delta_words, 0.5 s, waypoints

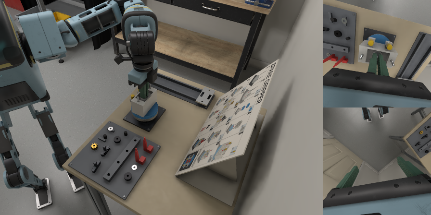R -496 368 273, 0 100 0, 88 0 47, 110. L -47 583 603, 0 100 -1, 49 1 87, 5. Base. Camera 1554, 2 74 68, 100 -3 0

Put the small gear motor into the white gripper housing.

R right 0 L down 9 tipaway 0 close 5 B500500500
